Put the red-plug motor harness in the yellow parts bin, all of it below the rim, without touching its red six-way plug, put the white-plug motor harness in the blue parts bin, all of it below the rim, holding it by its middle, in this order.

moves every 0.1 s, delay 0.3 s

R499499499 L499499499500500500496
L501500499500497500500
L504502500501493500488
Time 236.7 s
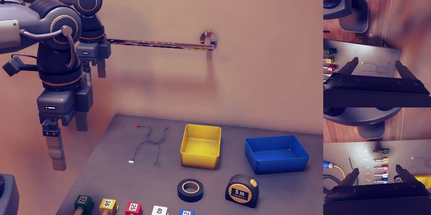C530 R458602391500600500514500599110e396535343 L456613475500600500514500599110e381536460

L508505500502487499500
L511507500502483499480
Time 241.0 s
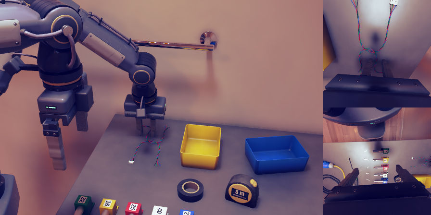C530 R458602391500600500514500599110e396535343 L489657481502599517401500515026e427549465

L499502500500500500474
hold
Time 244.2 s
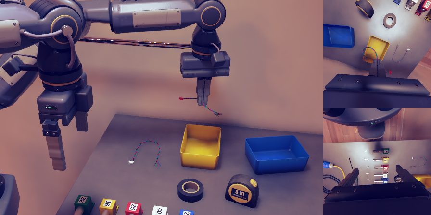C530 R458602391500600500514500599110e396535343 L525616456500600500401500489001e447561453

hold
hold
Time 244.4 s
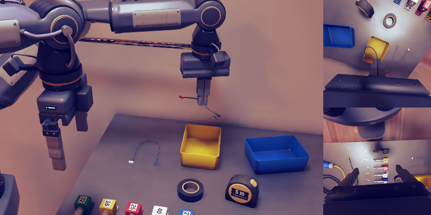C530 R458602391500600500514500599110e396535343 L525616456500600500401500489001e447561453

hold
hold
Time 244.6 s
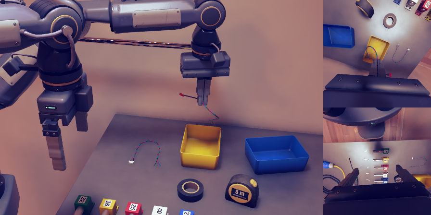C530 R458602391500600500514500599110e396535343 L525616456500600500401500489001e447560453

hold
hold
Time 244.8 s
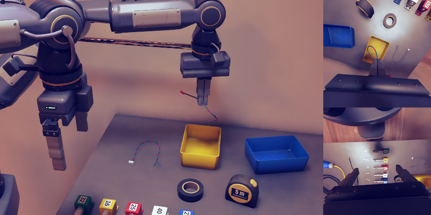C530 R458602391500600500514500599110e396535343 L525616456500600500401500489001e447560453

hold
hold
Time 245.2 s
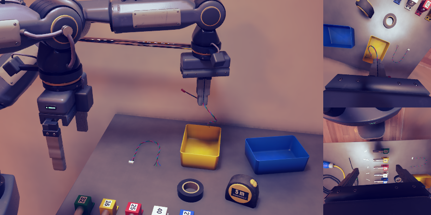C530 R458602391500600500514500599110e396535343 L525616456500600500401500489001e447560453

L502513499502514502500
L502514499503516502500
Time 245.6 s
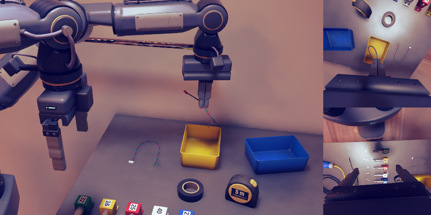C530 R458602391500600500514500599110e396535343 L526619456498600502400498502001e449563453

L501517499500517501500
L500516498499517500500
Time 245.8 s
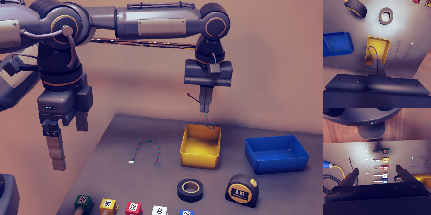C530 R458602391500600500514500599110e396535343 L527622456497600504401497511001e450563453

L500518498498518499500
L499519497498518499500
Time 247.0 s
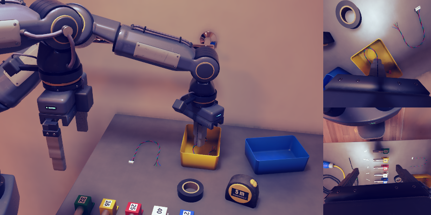C530 R458602391500600500514500599110e396535343 L524649455500600501440499580001e449567461

L497506499500505500500
hold
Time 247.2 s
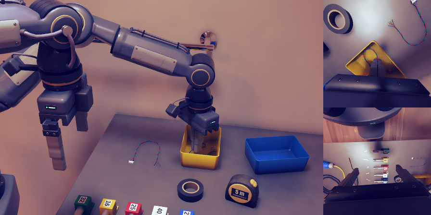C530 R458602391500600500514500599110e396535343 L523652456500600501447500585001e449567462

hold
hold
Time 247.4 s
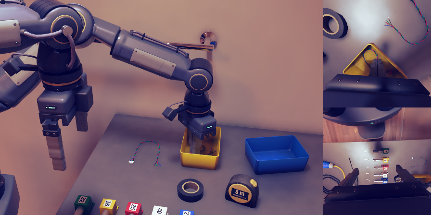C530 R458602391500600500514500599110e396535343 L522655456500600501453500588001e449568463

hold
hold
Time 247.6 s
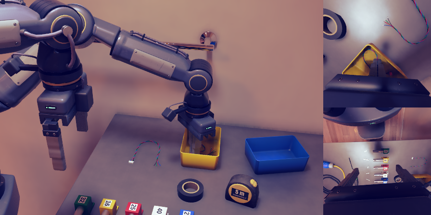C530 R458602391500600500514500599110e396535343 L522655456500600501453500588001e449568463

L499499499500500500512
hold
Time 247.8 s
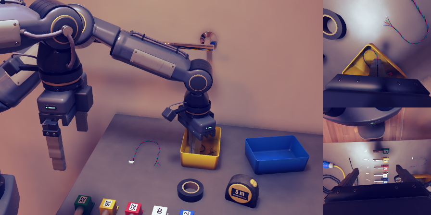C530 R458602391500600500514500599110e396535343 L522655456500600501453500588001e449568463

hold
hold
L499496499
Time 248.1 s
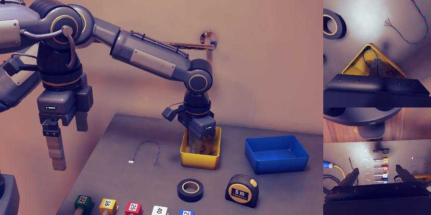C530 R458602391500600500514500599110e396535343 L522655456500600501453500588002e449568463

L499485499
L498471500
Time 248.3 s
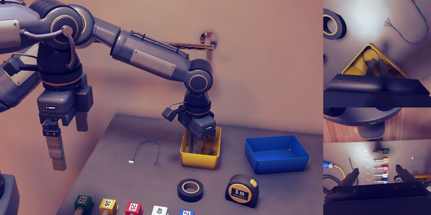C530 R458602391500600500514500599110e396535343 L522655456500600500453500588013e449568463

L496458500500502499500
L494452502500504499503
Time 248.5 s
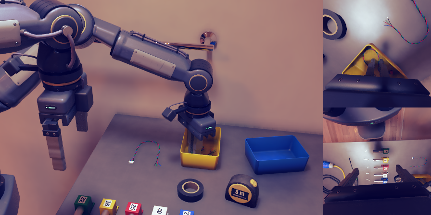C530 R458602391500600500514500599110e396535343 L522655456500600500453500588013e449568463

L485461506500510500500
L476472511501516500506
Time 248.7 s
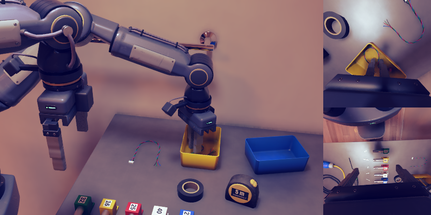C530 R458602391500600500514500599110e396535343 L522647456500600501453500588013e446564463

L470486514501519500500
L469494515501520500503
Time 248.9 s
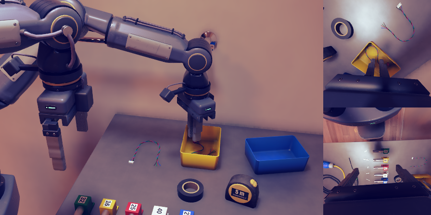C530 R458602391500600500514500599110e396535343 L521639456501600500456500590013e444562463

L471499514501520501500
L471500514502520501500
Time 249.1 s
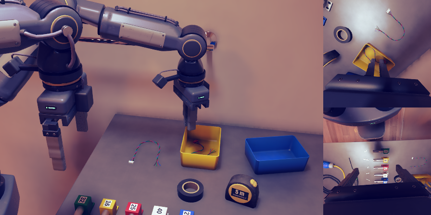C530 R458602391500600500514500599110e396535343 L517633458501600501466500594018e439558464

L474503513502519500500
L475507513502520500503
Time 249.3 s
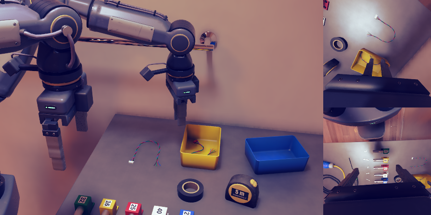C530 R458602391500600500514500599110e396535343 L509632463502600501484499599021e431553468

L478513511501520501500
L481519509501520501500
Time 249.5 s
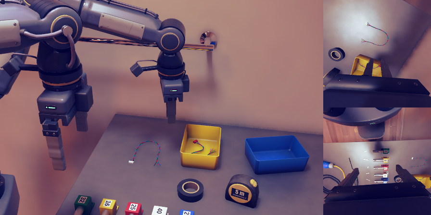C530 R458602391500600500514500599110e396535343 L503633466501600503498497600021e426550469

L486524507501518500500
L490526505501516500500
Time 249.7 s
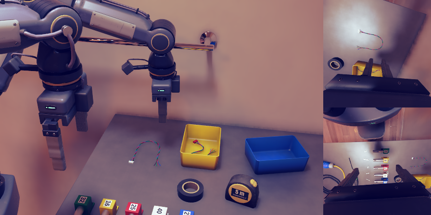C530 R458602391500600500514500599110e396535343 L498635468502600504512496599024e423549471

L494523504501512500500
L497516501501508500500e505506507
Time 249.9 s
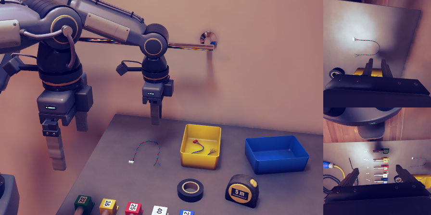C530 R458602391500600500514500599110e396535343 L495639470502600504527496596024e422550472

L498506500
L498501499500501500500
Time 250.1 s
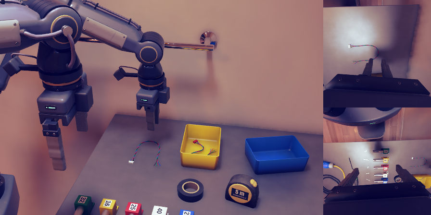C530 R458602391500600500514500599110e396535343 L493645471502600504537495593024e422551473

hold
hold
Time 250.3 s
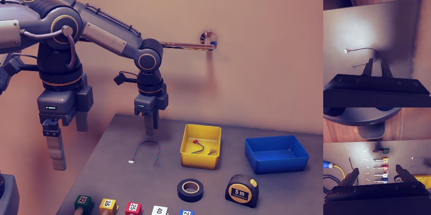C530 R458602391500600500514500599110e396535343 L493647472502600505541495591024e423551474

L501512500
L501523501
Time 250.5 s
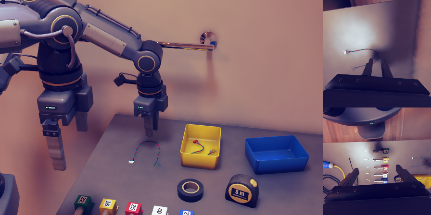C530 R458602391500600500514500599110e396535343 L493648472502600505542495591024e423551474

L500523501
L499514501
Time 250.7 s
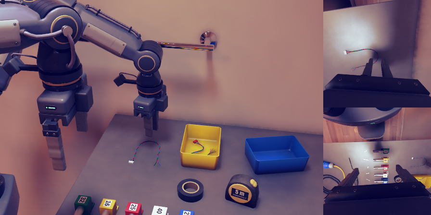C530 R458602391500600500514500599110e396535343 L493650472503600505542495591024e424552475

L499506500
hold
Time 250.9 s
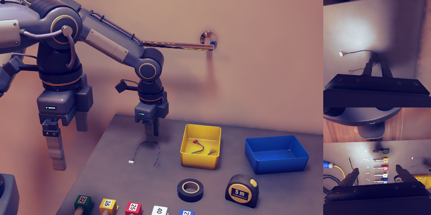C530 R458602391500600500514500599110e396535343 L493654472502600504541495591024e425553475

L499501499
L499501499500500500476
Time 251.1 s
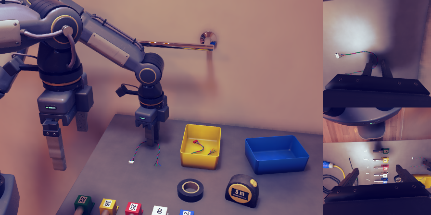C530 R458602391500600500514500599110e396535343 L494657473502600504541495591024e427555476

hold
hold
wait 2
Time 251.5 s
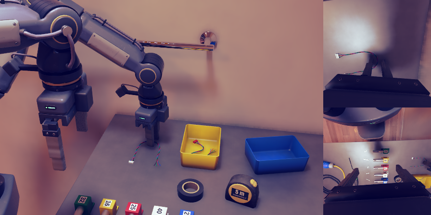C530 R458602391500600500514500599110e396535343 L494657473502600504541495591024e427555476

hold
hold
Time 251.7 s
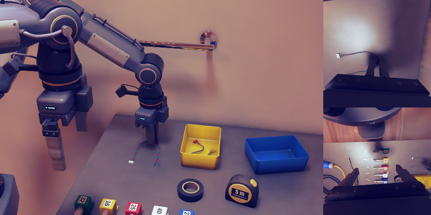C530 R458602391500600500514500599110e396535343 L493657472502600504541495591005e427555476

hold
hold
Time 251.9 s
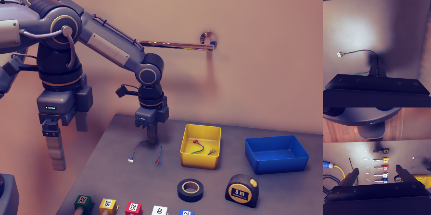C530 R458602391500600500514500599110e396535343 L494657472502600504541495591002e427555476

hold
hold
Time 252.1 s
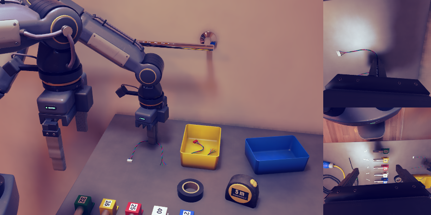C530 R458602391500600500514500599110e396535343 L494657472502600504541495591002e427555476

hold
hold
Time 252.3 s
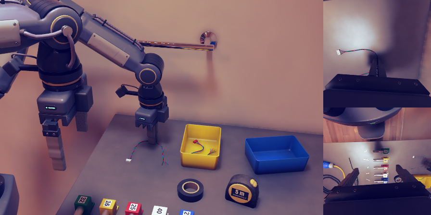C530 R458602391500600500514500599110e396535343 L494657472502600504541495591002e427555476

hold
hold
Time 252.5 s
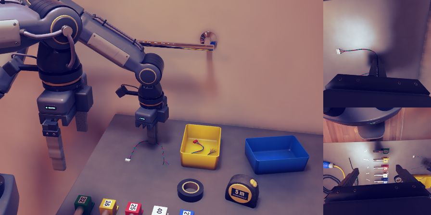C530 R458602391500600500514500599110e396535343 L494657472502600504541495591002e427555476

L498491498
L498479496
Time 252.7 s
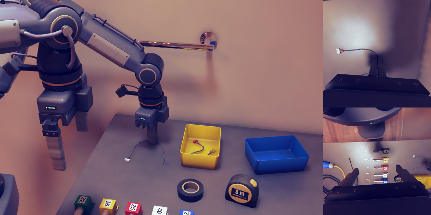C530 R458602391500600500514500599110e396535343 L494657472502600504541495591002e427555476

L498461491501500499500
L497447489
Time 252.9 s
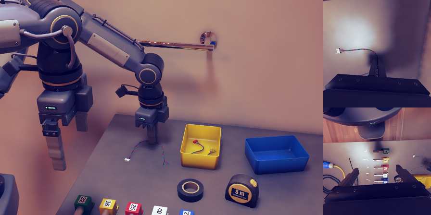C530 R458602391500600500514500599110e396535343 L494657472502600504541495591002e427555476

L496442488500500499500
L497441487500499499500
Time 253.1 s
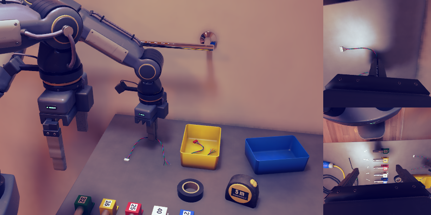C530 R458602391500600500514500599110e396535343 L493649471503600505541494591002e423551474

L498442487500499498500
L502444487500499497500
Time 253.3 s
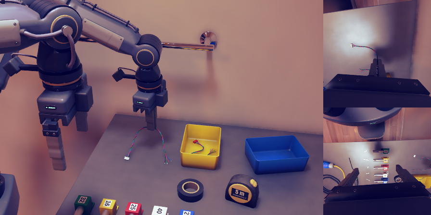C530 R458602391500600500514500599110e396535343 L493637469504600505541494591002e418547471

L515449485500498495500
L531459484500497492500
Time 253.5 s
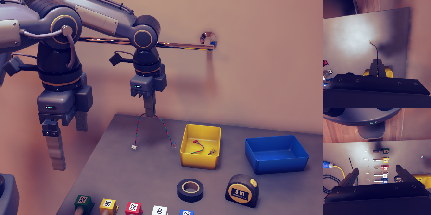C530 R458602391500600500514500599110e396535343 L492625466505600505540493591002e414544469

L547475485500496488500
L556491486500495486500e530514499
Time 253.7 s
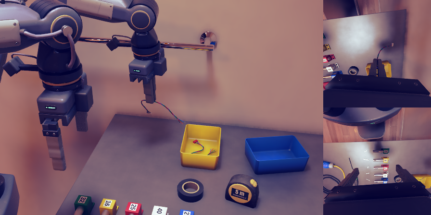C530 R458602391500600500514500599110e396535343 L495614463508600505539492592002e413543468

L560500488499494485500
L560503488499494485500
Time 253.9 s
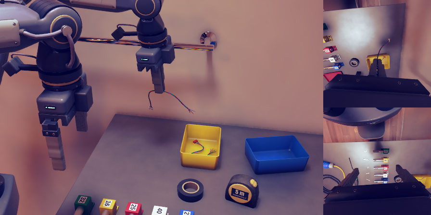C530 R458602391500600500514500599110e396535343 L504608460516599505536489593002e417544467

L560504488499495485500
L559503488499495485500
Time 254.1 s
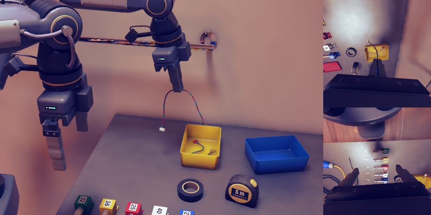C530 R458602391500600500514500599110e396535343 L514607458523597506532487594002e421546467

L558503489499495485500
L553503490499496486500
